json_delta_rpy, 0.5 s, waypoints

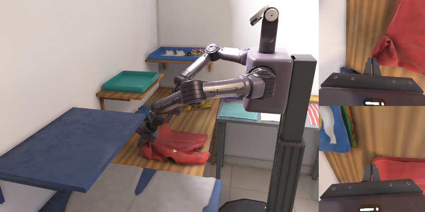R 591 -157 851, 33 7 -94, -95 3 -33, 3. L 659 177 865, 52 -9 -85, -85 -5 -52, 3. Base. Camera 161 1365 1624, 28 -88 -39, -96 -29 -3

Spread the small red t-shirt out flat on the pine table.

{"right": {"position": {"x": 40.5, "y": -1.1, "z": -23.9}, "rotation": {"roll": 0.1, "pitch": -5.3, "yaw": -0.4}, "grip": 0.00}, "left": {"position": {"x": 42.4, "y": 5.9, "z": -27.3}, "rotation": {"roll": -0.4, "pitch": -4.6, "yaw": 0.5}, "grip": 0.04}, "base": {"forward": -0.2, "left": 0.2, "turn_left": 0.0}}
